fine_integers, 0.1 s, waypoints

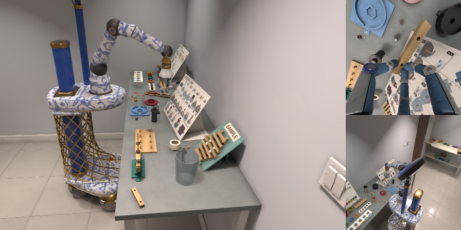R 501 -184 181, 2 1 -100, 100 2 2, 11, tips 0 -21 146, 8 7 144, -6 7 143. Base. Camera 336 -1559 701, 14 88 -45, 99 -13 5
50148,-18387,18107,21888,22439,331,1100,0,-2080,14565,794,707,14376,-576,701,14346,0,0,0

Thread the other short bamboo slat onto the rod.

47960,-24309,17429,21847,22382,476,0,0,-1376,14289,511,272,14150,-347,180,14085,-8,-49,-6
